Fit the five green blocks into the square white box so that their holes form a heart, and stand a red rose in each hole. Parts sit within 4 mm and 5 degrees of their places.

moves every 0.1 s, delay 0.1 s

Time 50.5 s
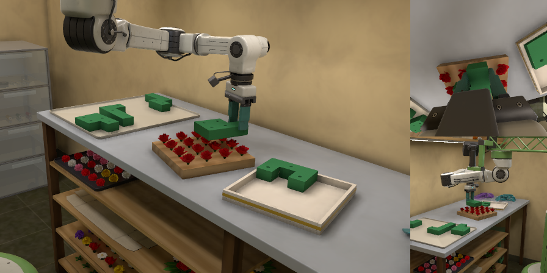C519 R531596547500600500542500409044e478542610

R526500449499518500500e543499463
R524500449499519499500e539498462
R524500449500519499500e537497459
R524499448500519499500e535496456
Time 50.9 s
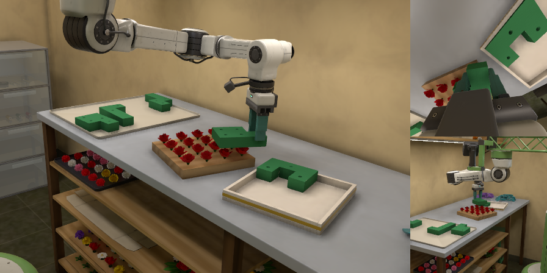C519 R543596526500600500515500401044e496541593

R523499448500519500500e532495454
R522500449500518500500e528496453
R522500448500518499500e525496451
R521499447499519499500e522497449
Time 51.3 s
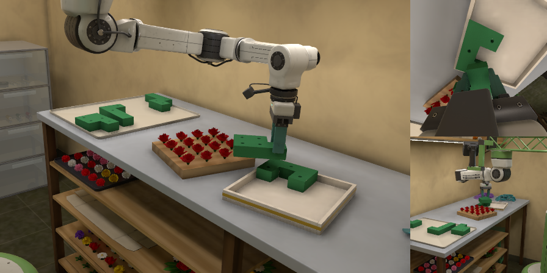C519 R552596506499600500491500400044e507539578

R520499447499519499500e518497449
R520500448500519499500e515496446
R520500447500519499500e512494443
R519502447500519500500
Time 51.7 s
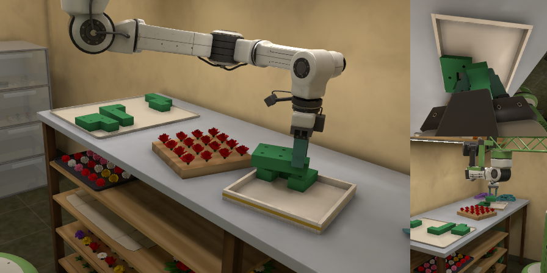C519 R563596480500600500459500409044e517537549

R517506451500517500500
R512512465500512499500
R507516482499507499500
R503513493
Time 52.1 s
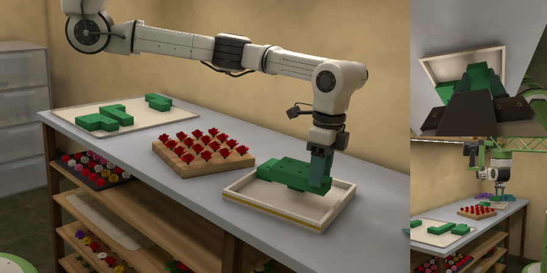C519 R569601465500600500443500418044e518539530

R501507496500501500500
R501502498
hold
R500500501
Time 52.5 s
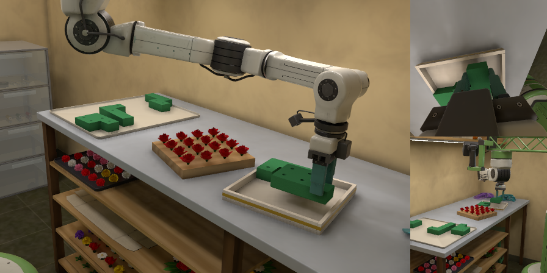C519 R569603464500600500442500419044e518540528

hold
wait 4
R499501501500500499500
R499503501
R500504501
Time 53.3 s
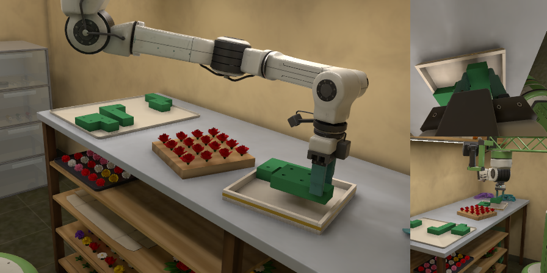C519 R569604464501600500442500419044e518540529

R500505500
R500505500
R500505501
R500505501
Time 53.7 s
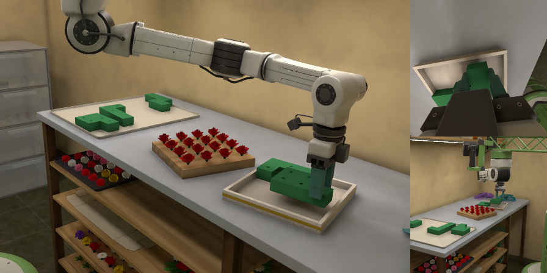C519 R569605464500600500442500419044e518541529

R500505500
R500505500
R500505500
R501505500
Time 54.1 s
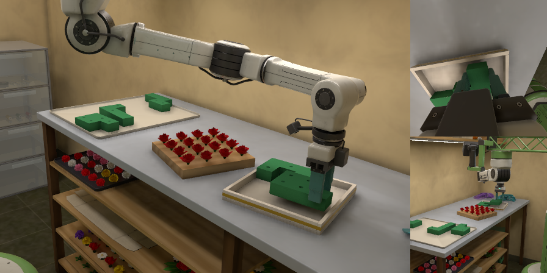C519 R569608465500600500442500419044e518543529

R502505500
R502505500
R502505500
R502505499
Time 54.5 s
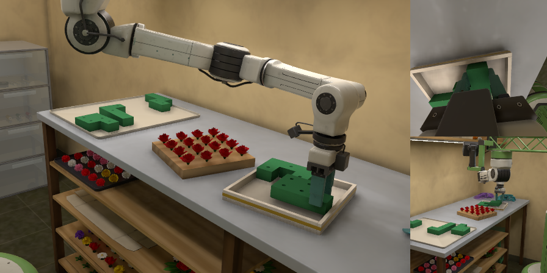C519 R570611465500600500442500419044e517544528

R501504499
R500503500500500500510
R500502500
hold
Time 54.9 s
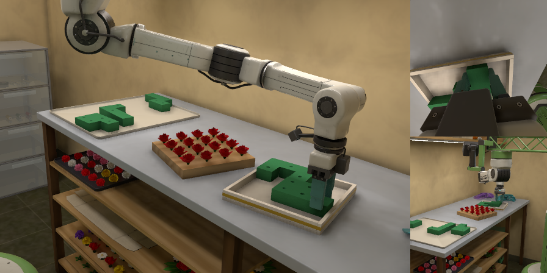C519 R570612465500600500442500419044e517545527

hold
hold
hold
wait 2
R500491500
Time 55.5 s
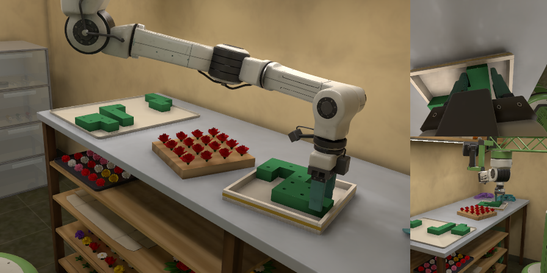C519 R570612464500600500442500419054e517545527

R500481503500500500504e503487505
R500475515
R501476530500501500500
R501485544
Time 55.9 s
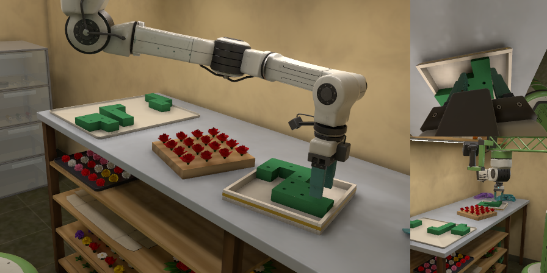C519 R570603471501600500442500419058e518540535

R500494551500502500500
R498500555e494501552
R496500555500502501500e492500549
R494500554e488500549
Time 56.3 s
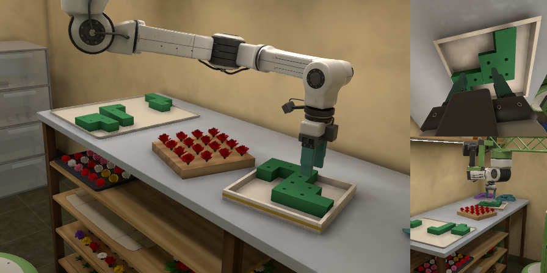C519 R569602494501600500439500420058e515540557

R492500553500501500500e486501547
R489500553500502500500e483501547
R487500553e480501546
R486500553500501501500e478500544
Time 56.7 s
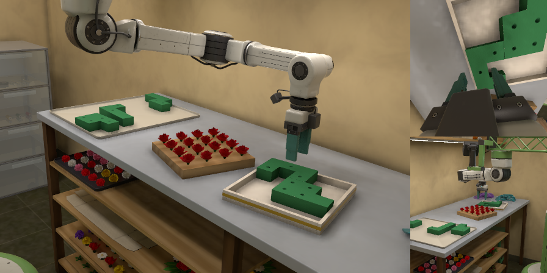C519 R564602517501600500438500422058e507540577

R484499552500502501500
R482499551
R480499551501501500500
R479500550501501500500e468498538
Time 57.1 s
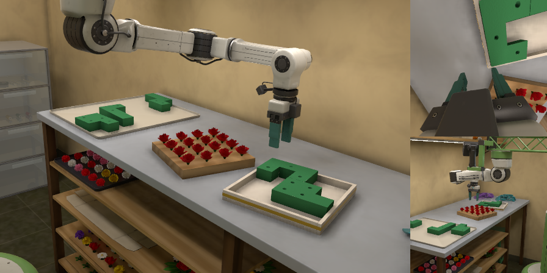C519 R556602539501600500436500423058e495541595

R477500549500502500500e466497536
R475500548e463499534
R473500547500502501500e461499532
R471500546
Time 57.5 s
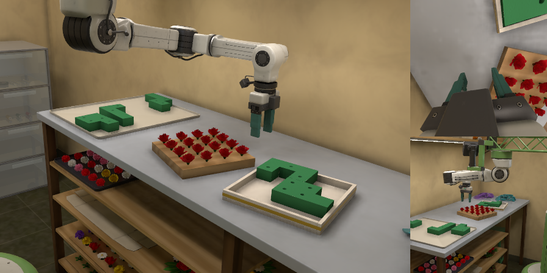C519 R544602560501600500434500425058e478540610

R469499545500501500500
R468499544500502500500
R467500543e454497522
R465500542501501501500e454495519
